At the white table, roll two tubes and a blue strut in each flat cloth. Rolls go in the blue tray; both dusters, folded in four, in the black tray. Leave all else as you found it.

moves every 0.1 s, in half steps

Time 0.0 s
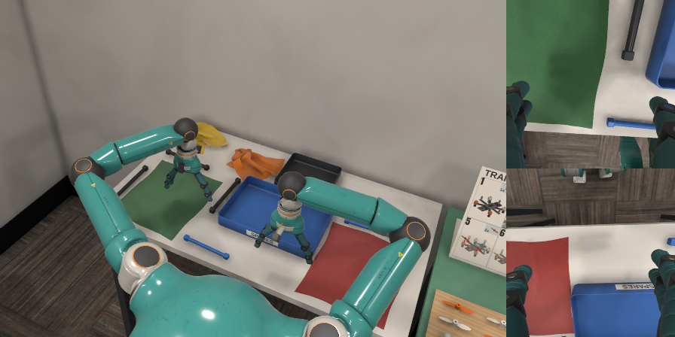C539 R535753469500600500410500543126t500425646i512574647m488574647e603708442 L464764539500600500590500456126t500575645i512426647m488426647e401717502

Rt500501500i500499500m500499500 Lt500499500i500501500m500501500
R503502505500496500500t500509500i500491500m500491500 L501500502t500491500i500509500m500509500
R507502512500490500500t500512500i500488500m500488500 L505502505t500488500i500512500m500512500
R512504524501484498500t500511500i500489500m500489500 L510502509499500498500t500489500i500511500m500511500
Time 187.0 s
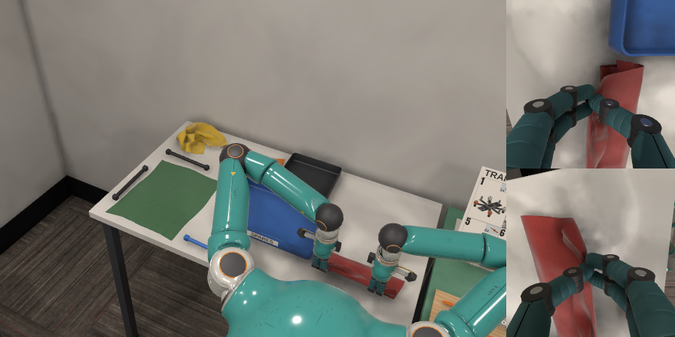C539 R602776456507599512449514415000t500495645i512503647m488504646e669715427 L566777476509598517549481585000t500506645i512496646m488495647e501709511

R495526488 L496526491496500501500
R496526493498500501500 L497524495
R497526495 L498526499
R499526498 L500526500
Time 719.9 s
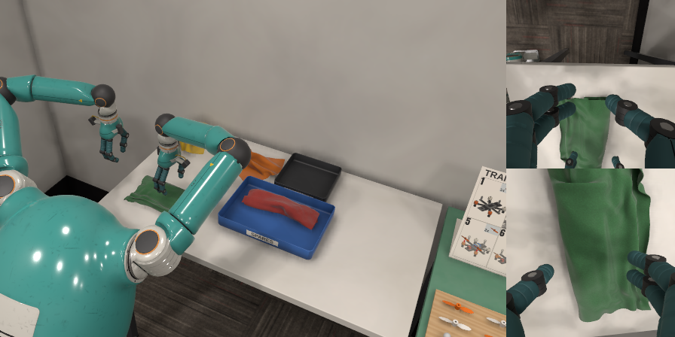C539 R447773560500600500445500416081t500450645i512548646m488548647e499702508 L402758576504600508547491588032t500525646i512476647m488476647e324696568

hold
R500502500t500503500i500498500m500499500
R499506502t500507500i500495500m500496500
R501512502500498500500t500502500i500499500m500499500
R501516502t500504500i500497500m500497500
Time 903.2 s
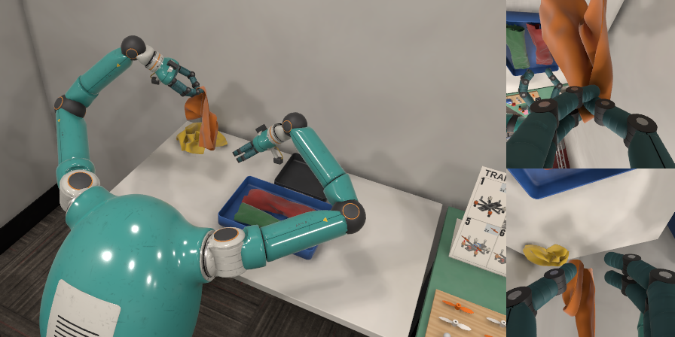C539 R506735554440572536440490421030t500476645i512523646m488523646e575725474 L470700587579562505520467592000t500501644i512501645m488497647e369715578

R480498526521488521500
R478498525521488521500e503526503
R481498524520488518500e500526506
R481498522518490516500
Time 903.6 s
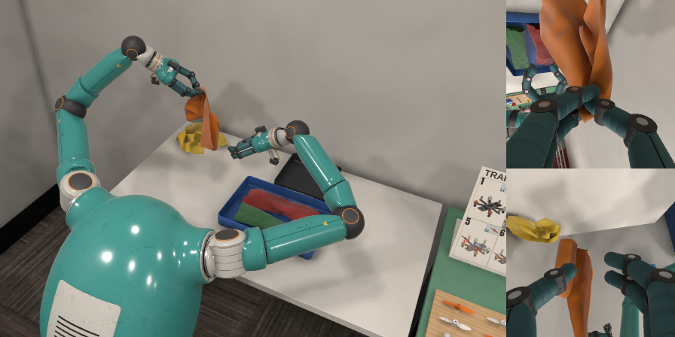C539 R501734560426554540450495414030t500476645i512523646m488523646e575731475 L470701587579562505520467592000t500501644i512501645m488497647e370715579

R481498522516492515500
R482500520513492514500
R485498516511494512500
R491500510507496506500
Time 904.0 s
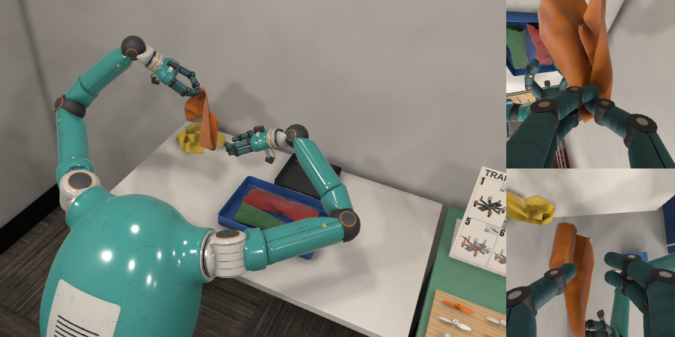C539 R497734565419542540455500411030t500476645i512523646m488523646e574737478 L470700587579562505520467592000t500501644i512501645m488497647e369715578

R497500503503498503500
hold
hold
hold
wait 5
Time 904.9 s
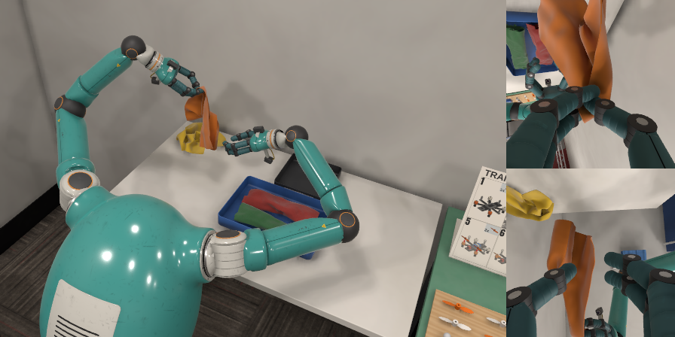C539 R497733565418541540456500410030t500476645i512523646m488523646e574738479 L470700587579562505520467592000t500501644i512501645m488497647e369715578

R495500503t500501500
R488500505t500504499i500497499m500497499
R482502505t500502500i500498500m500498500
R479504507t500504499i500497500m500497500
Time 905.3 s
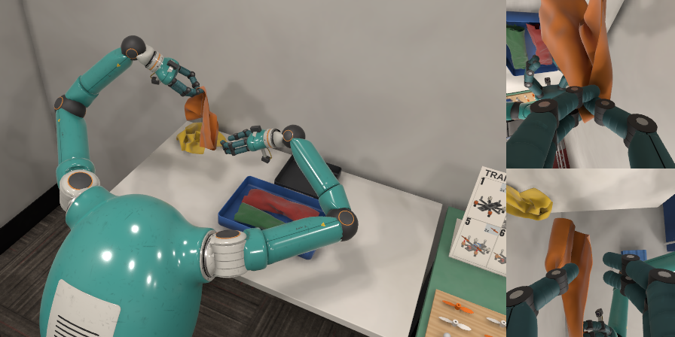C539 R494734566418541540456500410026t500478645i512521646m488521646e574738480 L470700587579562505520467592000t500501644i512501645m488497647e369715578

R479504509t500500501i500500501m500500501
R478504510
R476504512
R474506511i500499500m500499500e493494517
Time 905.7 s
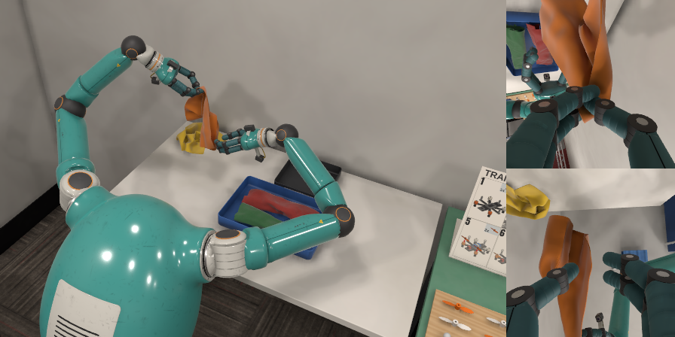C539 R489735568418541540456500410026t500478646i512521647m488521647e572739484 L470700587579562505520467592000t500501644i512501645m488497647e369715578

R474506511
R476508510
R476510510
R478510512
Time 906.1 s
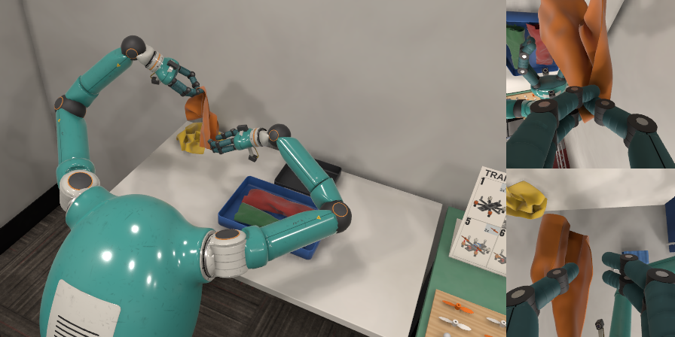C539 R484736571418541540456500410025t500478646i512520647m488520647e570738488 L470700587579562505520467592000t500501644i512501645m488497647e369715578

R476508512
R478510510
R481510509
R483510508
